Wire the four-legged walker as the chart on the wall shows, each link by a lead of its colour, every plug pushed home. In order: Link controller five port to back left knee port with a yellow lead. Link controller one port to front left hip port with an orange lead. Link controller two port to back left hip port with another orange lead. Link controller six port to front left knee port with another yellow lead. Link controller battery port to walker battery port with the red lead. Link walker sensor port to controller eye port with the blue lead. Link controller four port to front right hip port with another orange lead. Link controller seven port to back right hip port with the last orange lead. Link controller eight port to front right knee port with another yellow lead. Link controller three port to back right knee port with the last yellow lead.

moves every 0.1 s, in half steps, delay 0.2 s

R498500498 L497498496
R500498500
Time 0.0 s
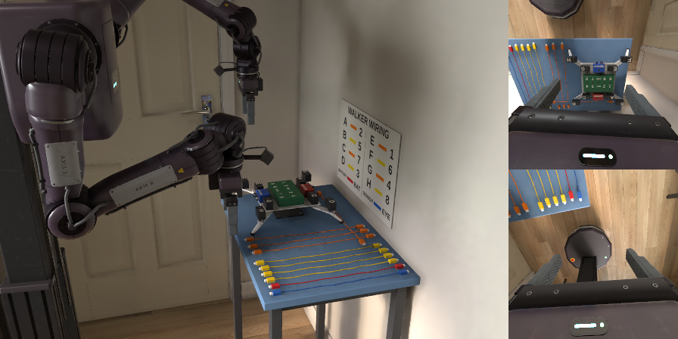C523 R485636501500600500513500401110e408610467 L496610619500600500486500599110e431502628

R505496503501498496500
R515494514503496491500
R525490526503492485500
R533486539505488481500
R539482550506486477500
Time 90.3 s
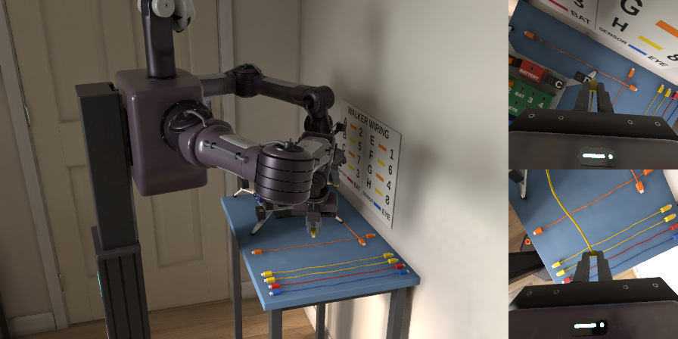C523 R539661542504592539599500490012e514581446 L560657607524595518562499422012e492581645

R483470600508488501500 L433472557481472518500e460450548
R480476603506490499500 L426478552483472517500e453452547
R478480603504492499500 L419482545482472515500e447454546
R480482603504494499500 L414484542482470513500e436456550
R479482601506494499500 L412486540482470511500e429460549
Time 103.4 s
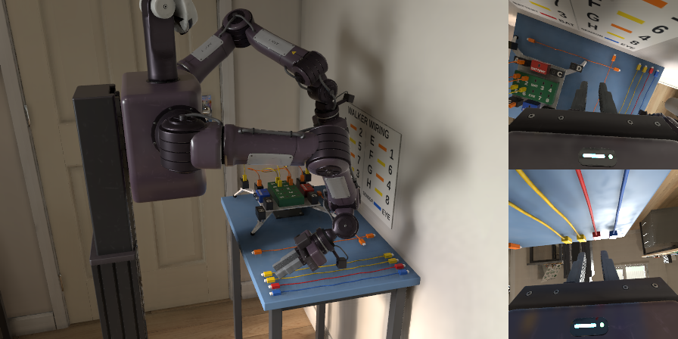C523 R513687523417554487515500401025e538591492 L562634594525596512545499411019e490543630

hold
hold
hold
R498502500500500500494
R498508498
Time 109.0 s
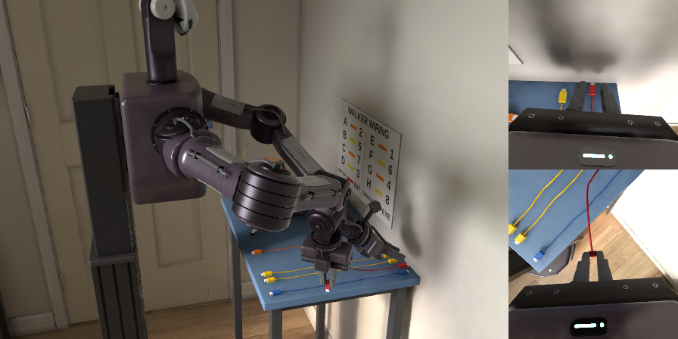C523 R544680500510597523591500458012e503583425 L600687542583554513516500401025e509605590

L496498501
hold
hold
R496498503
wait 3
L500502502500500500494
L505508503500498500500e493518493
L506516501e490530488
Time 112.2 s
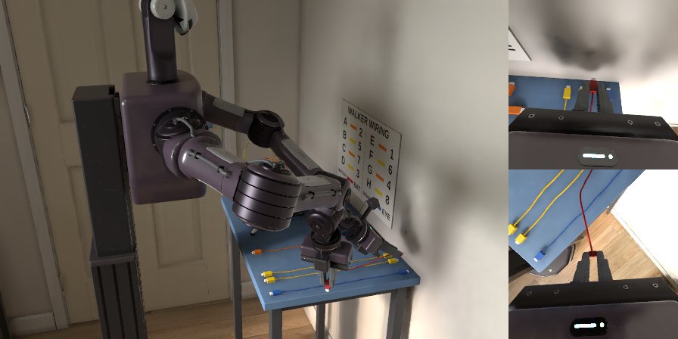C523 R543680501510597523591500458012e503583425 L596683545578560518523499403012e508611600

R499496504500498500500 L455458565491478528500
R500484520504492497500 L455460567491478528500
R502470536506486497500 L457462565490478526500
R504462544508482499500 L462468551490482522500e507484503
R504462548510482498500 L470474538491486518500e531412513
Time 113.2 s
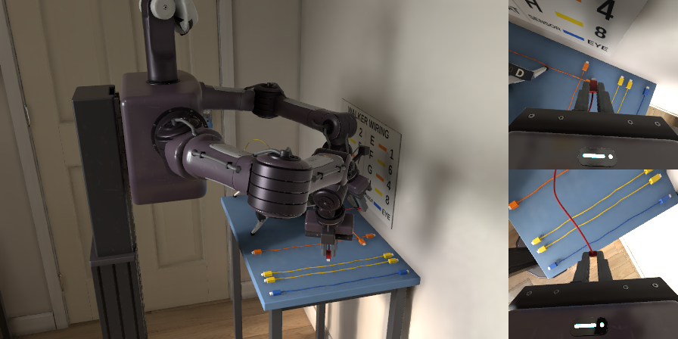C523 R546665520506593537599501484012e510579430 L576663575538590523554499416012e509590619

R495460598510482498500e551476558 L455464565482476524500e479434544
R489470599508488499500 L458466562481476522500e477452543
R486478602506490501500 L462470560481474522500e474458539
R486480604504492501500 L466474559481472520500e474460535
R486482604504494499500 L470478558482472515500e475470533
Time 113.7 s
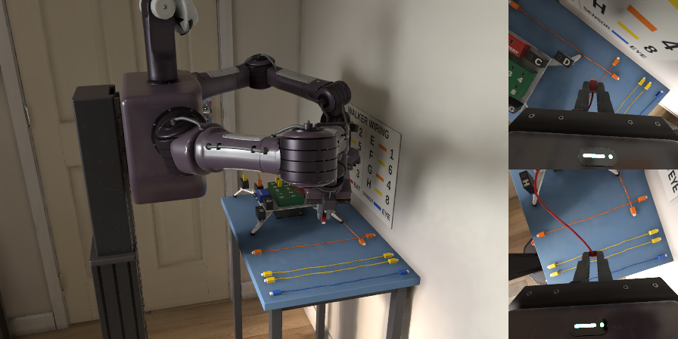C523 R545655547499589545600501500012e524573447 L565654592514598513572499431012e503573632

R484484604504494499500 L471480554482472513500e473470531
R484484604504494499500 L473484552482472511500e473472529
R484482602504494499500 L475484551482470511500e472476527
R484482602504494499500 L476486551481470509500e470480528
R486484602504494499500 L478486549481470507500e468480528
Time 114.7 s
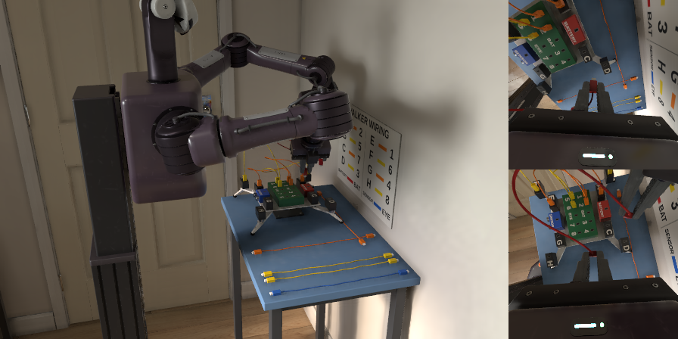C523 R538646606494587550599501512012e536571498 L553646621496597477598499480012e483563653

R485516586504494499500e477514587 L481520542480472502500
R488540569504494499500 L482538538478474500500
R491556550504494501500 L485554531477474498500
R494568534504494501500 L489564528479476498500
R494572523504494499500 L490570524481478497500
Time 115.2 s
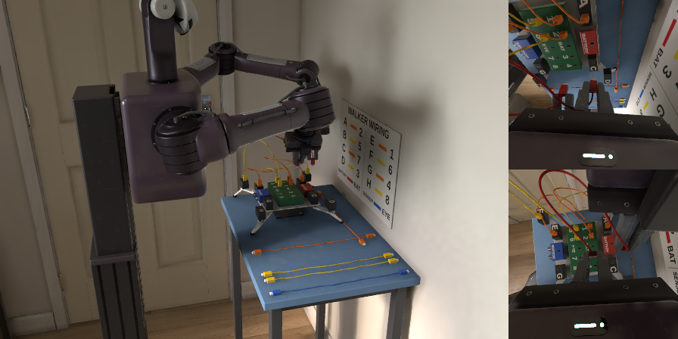C523 R535654629489585551598501519012e531577519 L548654633504590457600500507012e471573664

R495566515504496499500 L493564519483482497500
R496550511504498499500 L494548513487486496500
R497528507502498500500 L495528507493492497500
R498510498
R497500496
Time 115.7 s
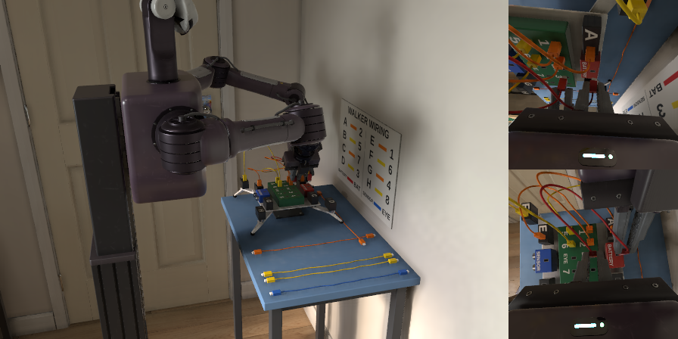C523 R534669634487584553597500523012e528587526 L547670639512583446597500522012e466584667

hold
hold
hold
R497498496
R499498494 L499498494
hold
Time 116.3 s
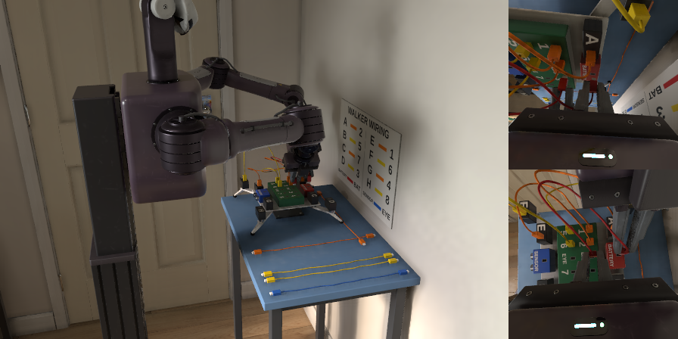C523 R534670634487584553597500523012e528587526 L547670639513583446597500522012e466584667

hold
R497498496
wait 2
R497502496 L497500496
R495504495 L497504496
R493508495 L495508497
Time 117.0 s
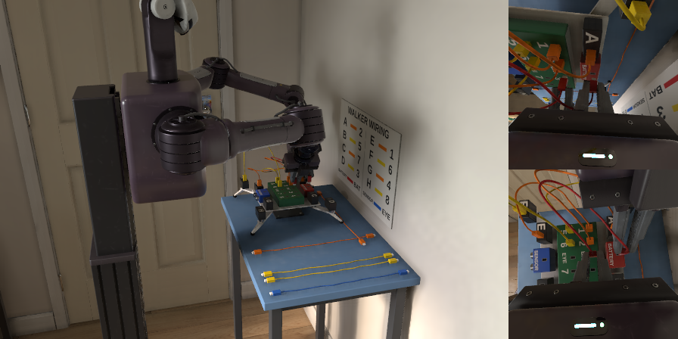C523 R534670634487584553597500523012e528588525 L547670639513583446597500522012e466584667

R491510497 L495512495502498500500
R494512499 L495512497
R497512496 L497510496
R497512496 L498512498
R497516496 L498514498
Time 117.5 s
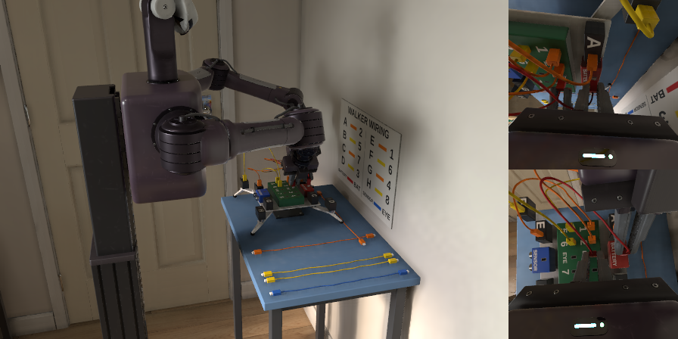C523 R533672634487584553597500523012e528589525 L546673638513584447597499523012e466585667

R497518496 L498516498
R497518496 L498516498
hold
hold
hold
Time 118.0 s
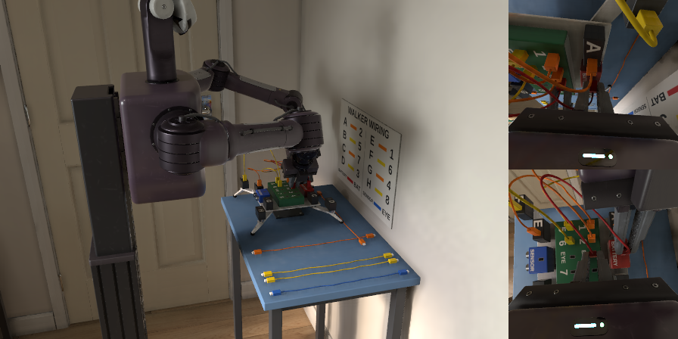C523 R533674634487583554597500523012e528591525 L546674638514583446597499523012e466586667

R497514496
R497516496e492498510
Re494500513
hold
hold
hold
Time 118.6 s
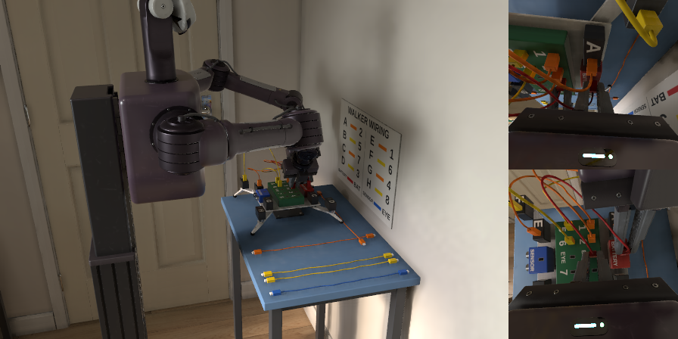C523 R533674634487583555597500523012e528590526 L546674638514583447597499523012e466586667

R497506496 L497502496
R497498496 L498496498
R497496496
hold
hold
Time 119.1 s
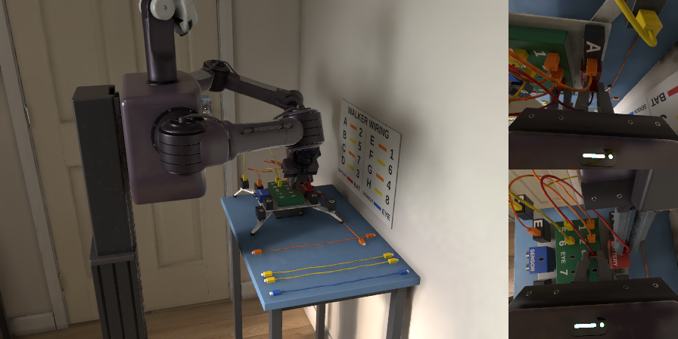C523 R533674634487584553597501523012e528589526 L547674638513584446597500523012e466586667

hold
R497496496500500500514 L498496498500500500514
R497496496500500500507 L498496498500500500507
hold
hold
hold
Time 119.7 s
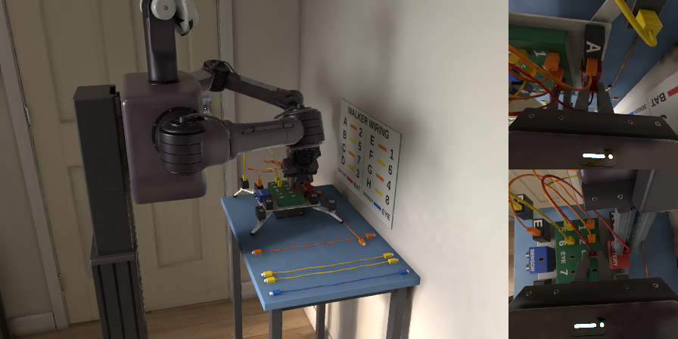C523 R533674634487584553597500523012e528589526 L547674638513584447597500523025e466586667

hold
R499498494 L497496496
R500486490 L497486505
R503472481 L495472515
R506450466 L491450528
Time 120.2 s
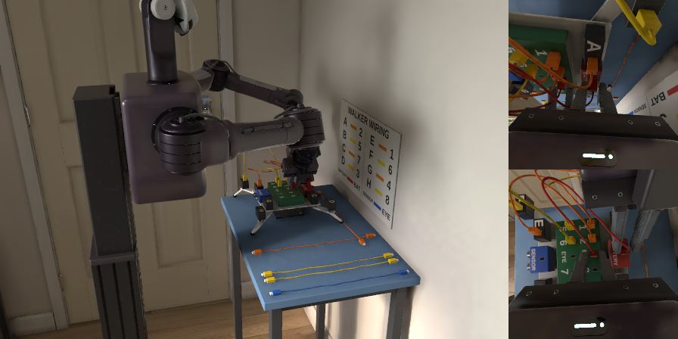C523 R533673633487584553597500523019e528588525 L546673639513584447597500523019e466585668

R508432454 L490430536502502502500
R511418447498500498500 L503414530513508502500e522454488
R510414443494500499500 L517406517521514504500e548440473
R509416435487502498500 L526404510527518505500e560430461
R506428428483506497500 L531406503529522505500e568422445
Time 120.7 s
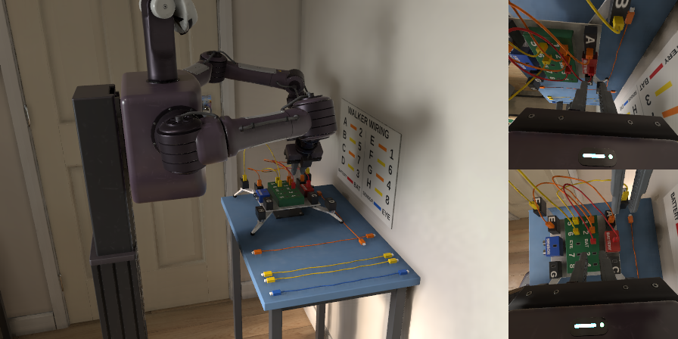C523 R536654621488585551597500522019e533576512 L547653647509588453598499518019e467575666

R498456417481516497500 L530412495529524503500e566420438
R490488406479524498500 L528424487529524501500e559426433
R485506403479528498500 L521446472526526499500
R483514403480530500500e502486463 L516468454524530500500
R483518405478530502500e500488467 L512486443520532498500
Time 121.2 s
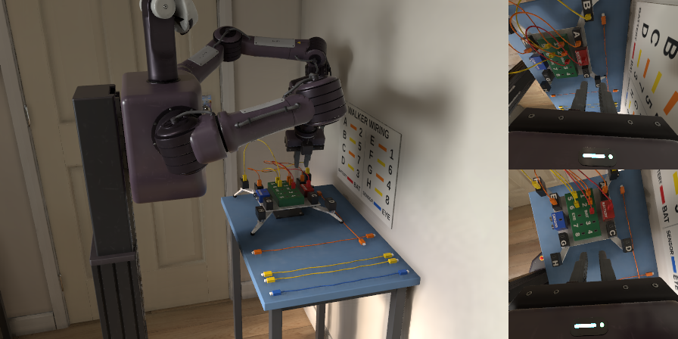C523 R535645598498593537600500505019e534565499 L555632645500597477600499495019e480555652

R483520405478530502500e501494471 L511496435516532497500
R483518405478530502500e501496471 L508502432515532495500
R485518405478530504500e501498469 L508502430515532495500
R483518405481530505500e500498465 L508502428515532495500
R483518405481530505500e494482468 L508502428515534493500
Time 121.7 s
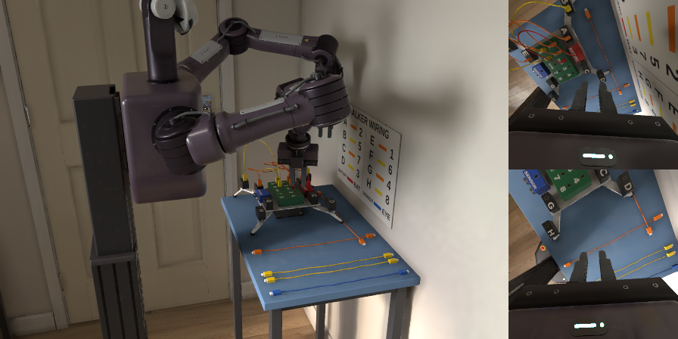C523 R531650572504598517597500476019e534563489 L559631628498600494593500464019e486550643

R485518405479530508500e494482467 L506502430513534492500
R485518405479530510500e492484467 L506502432513532492500
R484518407481530509500e490482465 L508502432513532492500
R484518407481530509500e493494461 L508504430510534490500
R485518405482530511500e496508454 L506502430510534488500
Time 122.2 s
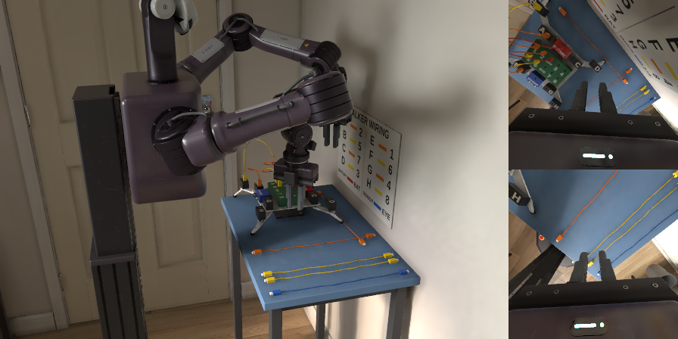C523 R527655546499600499586500449019e532558478 L561632608506600507577500436019e490546634

R486518409484528513500e490500457 L508502432510532488500
R484520422484528515500e491494469 L509502433510532488500
R485522436482528515500e497506482 L507504436508532488500e516502473
R487524449483528517500e505518493 L503502449506526489500e513506481
R487526464483526519500 L502502465505518491500e509504484
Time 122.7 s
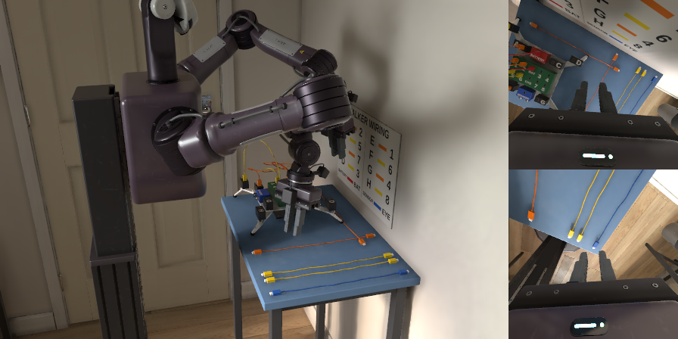C523 R523661523483598485568500427019e530559468 L564633589520597513553500415019e493544625

R487526474485526519500 L501500482501510496500e506500489
R486528480485526519503
R488528488485524521500
R488530492488524522500
R489530496490524524500
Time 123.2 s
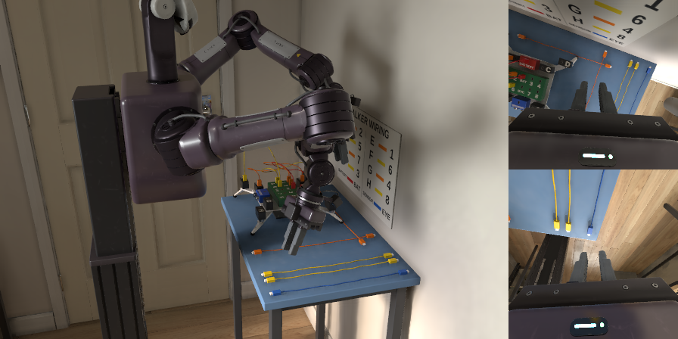C523 R520669516460589479548500412019e533566469 L564633584525596512545500411019e494544624

R489530498490524524500
R487530498490524524500
R487532498492524524500
R487532496494524525500
R487530496494524525503
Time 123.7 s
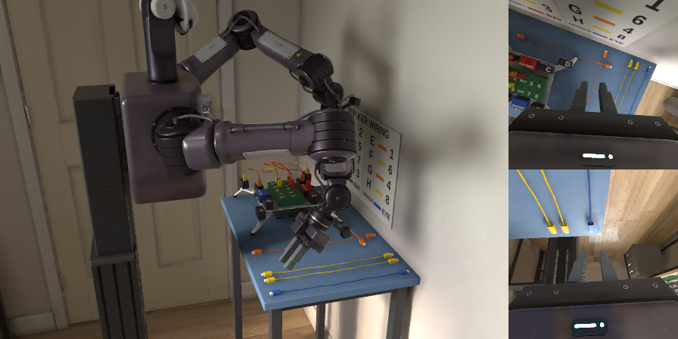C523 R517678515436575483525500403022e536578473 L564633584525596512546500411019e494544624

R489530496494524525500
R489530498496524525500
R489524498499520518500
R492516499500514512500
R494508499499508508500
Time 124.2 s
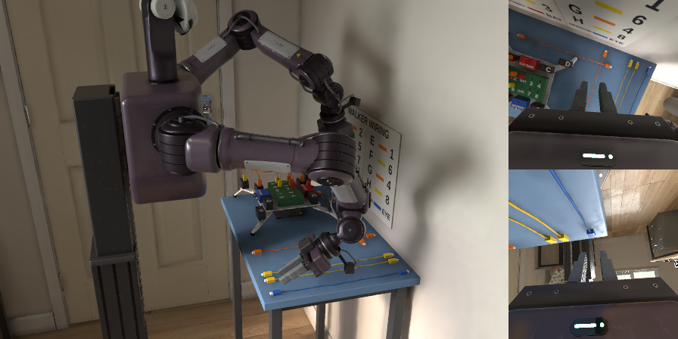C523 R515686514418557497504500400025e537590476 L564634584525596512546500411019e494544624

hold
hold
hold
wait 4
R496498503 L496500503
L497500505
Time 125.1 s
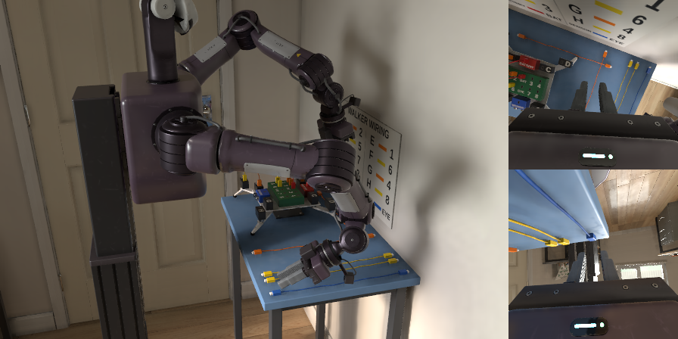C523 R514687514416554500500500400025e536592476 L564633584525596512546500411019e494544624

hold
R496500501
hold
R496500501500500500494
R496506501500498498500
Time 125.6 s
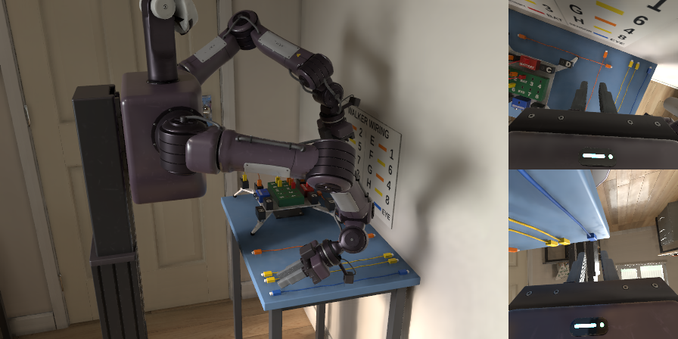C523 R514687514416554500500500400025e536592477 L564634585525596512546500411019e494544624

R494512501500494498500
R494520501500492500500
R494526501500492500500e503512540
R494522501500494500500
R496516499500496498500
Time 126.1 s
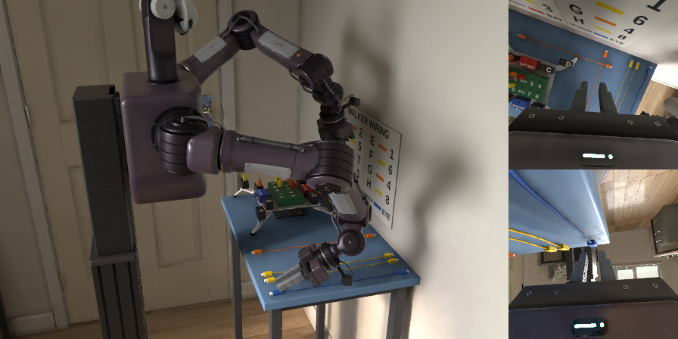C523 R513692514416554496505500400019e537595482 L564634585525596512546500411019e494544624

R498512498
R498508500
hold
hold
R498498500500500500481
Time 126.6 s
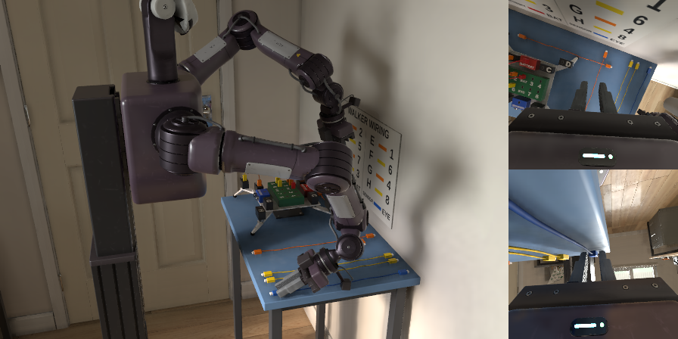C523 R513695514416555494507500400019e537596484 L564634585525596512546500411019e494544624

hold
hold
hold
hold
hold
R496496499
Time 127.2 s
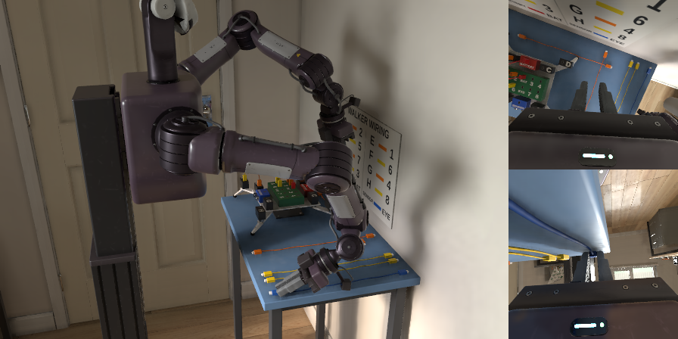C523 R513695514416555494507500400012e537596484 L564634585525596512546500411019e494544624

R496484499
R498470498
R503454495501496494500
R506446491502492487500
R512462488503488481500
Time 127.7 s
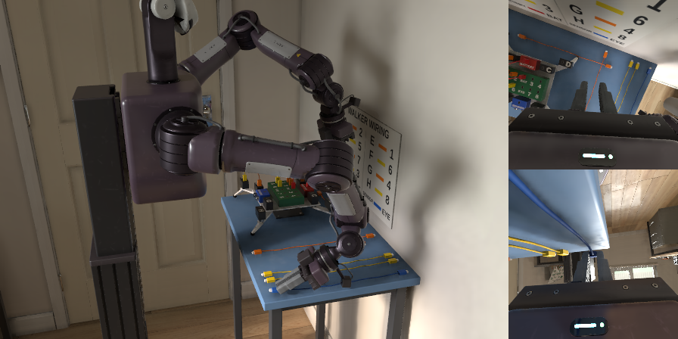C523 R514691514417555494508500400012e537592480 L564634585525596512546500411019e494544624

R516482487504482475500
R520490488505480471500
R520492488505480471500e497464482
R520492486507482470500e493462481
R520492486509482470500 L498500498
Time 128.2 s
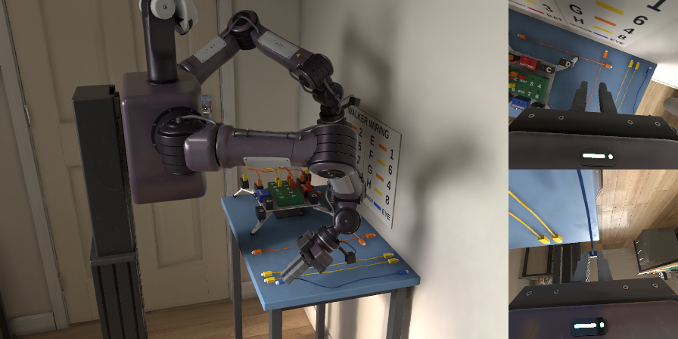C523 R519683510433573485522500402012e536580472 L564634585525596512546500411019e494544624

R518494487509480472500 L507510483503506493500
R518494487509480472500 L522522466506512489503
R520494486512480474500 L535536447507516483500
R522494484514480475500 L545548435508520478500
R522494484514480475500e480492457 L549552430510522476500
